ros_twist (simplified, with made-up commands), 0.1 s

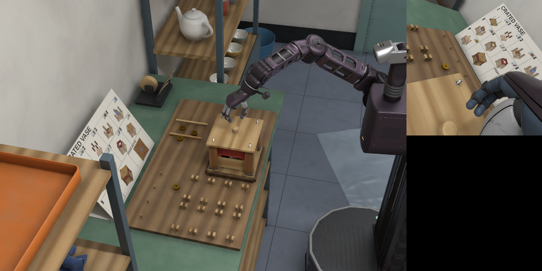R 597 82 240, 0 0 -100, 93 37 0, 34, tips 13 16 104, 20 63 105, 6 63 105, -8 34 55, -18 33 49. Base. Camera 464 1537 1468, 13 -73 -67, -99 -14 -4

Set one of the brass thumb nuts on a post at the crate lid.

twist: {linear: {x: 0.000, y: 0.000, z: 0.000}, angular: {x: 0.00, y: 0.00, z: 0.00}}
gripper: {position: 0.034}
thumb: {thumb_x: 0.000, thumb_y: 0.000, thumb_z: 0.000}
index: {index_x: 0.000, index_y: 0.000, index_z: 0.000}
middle: {middle_x: 0.000, middle_y: 0.000, middle_z: 0.000}
ring: {ring_x: 0.000, ring_y: 0.000, ring_z: 0.000}
little: {little_x: 0.005, little_y: 0.000, little_z: 0.013}
cmd_vel: {linear: {x: 0.000, y: 0.000}, angular: {z: 0.00}}
